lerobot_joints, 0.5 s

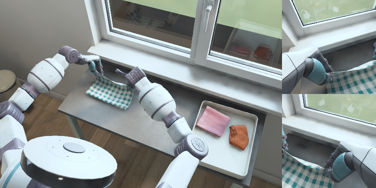R joints 96 9 -67 80 41 -73 71, 843 212 56, -11 34 -93, 99 -1 -12, 0, tips 21 43 153, 31 60 154, 6 57 153. L joints 83 56 -45 79 79 -62 18, 850 427 53, -12 -36 -92, -99 2 12, 0, tips 21 -48 154, 31 -63 155, 6 -61 154. Torso joints 367. Base. Camera -32 -322 1315, 53 29 -80, 42 -91 -4
{"right_j1.pos": 96.1, "right_j2.pos": 8.8, "right_j3.pos": -66.5, "right_j4.pos": 79.7, "right_j5.pos": 41.0, "right_j6.pos": -73.5, "right_j7.pos": 71.0, "right_grip.pos": 0, "right_thumb_x.pos": 21.0, "right_thumb_y.pos": 42.7, "right_thumb_z.pos": 153.0, "right_index_x.pos": 30.5, "right_index_y.pos": 60.4, "right_index_z.pos": 154.2, "right_middle_x.pos": 5.6, "right_middle_y.pos": 57.3, "right_middle_z.pos": 153.5, "left_j1.pos": 82.8, "left_j2.pos": 56.3, "left_j3.pos": -44.5, "left_j4.pos": 79.0, "left_j5.pos": 79.2, "left_j6.pos": -62.4, "left_j7.pos": 18.2, "left_grip.pos": 0, "left_thumb_x.pos": 20.9, "left_thumb_y.pos": -48.1, "left_thumb_z.pos": 153.6, "left_index_x.pos": 30.6, "left_index_y.pos": -63.4, "left_index_z.pos": 155.2, "left_middle_x.pos": 5.6, "left_middle_y.pos": -61.0, "left_middle_z.pos": 154.1, "t1.pos": 367.1, "forward.pos": 0.0, "left.pos": 0.0, "turn_left.pos": 0.0}

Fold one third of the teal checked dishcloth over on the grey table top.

{"right_j1.pos": 95.3, "right_j2.pos": 10.0, "right_j3.pos": -67.5, "right_j4.pos": 83.4, "right_j5.pos": 36.6, "right_j6.pos": -72.7, "right_j7.pos": 73.4, "right_grip.pos": 0, "right_thumb_x.pos": 22.0, "right_thumb_y.pos": 51.6, "right_thumb_z.pos": 149.8, "right_index_x.pos": 29.4, "right_index_y.pos": 53.4, "right_index_z.pos": 151.4, "right_middle_x.pos": 6.5, "right_middle_y.pos": 57.5, "right_middle_z.pos": 152.6, "left_j1.pos": 80.4, "left_j2.pos": 58.7, "left_j3.pos": -43.7, "left_j4.pos": 83.4, "left_j5.pos": 76.9, "left_j6.pos": -58.2, "left_j7.pos": 20.5, "left_grip.pos": 0, "left_thumb_x.pos": 21.9, "left_thumb_y.pos": -58.1, "left_thumb_z.pos": 150.6, "left_index_x.pos": 29.7, "left_index_y.pos": -55.3, "left_index_z.pos": 152.2, "left_middle_x.pos": 5.6, "left_middle_y.pos": -59.0, "left_middle_z.pos": 153.1, "t1.pos": 367.9, "forward.pos": -0.2, "left.pos": 0.0, "turn_left.pos": 0.0}
